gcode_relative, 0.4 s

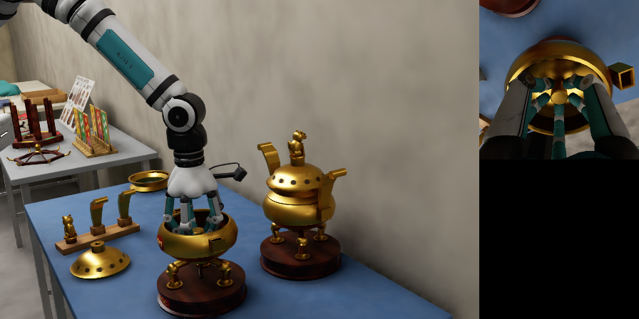R 634 -168 146, 2 0 -100, -82 -57 -1, 34, tips 0 -25 146, 23 -8 146, 15 20 146, -14 20 145, -23 -8 146. Base. Camera 674 -1169 587, 5 96 -28, 100 -7 -6

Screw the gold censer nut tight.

G91 G1 X0.0 Y0.4 Z0.0 A-0.8 B0.5 C45.9 S36.5
M100 (thumb) 0.0 -0.8 1.0
M100 (index) 1.4 -0.3 0.4
M100 (little) -1.2 0.0 0.7
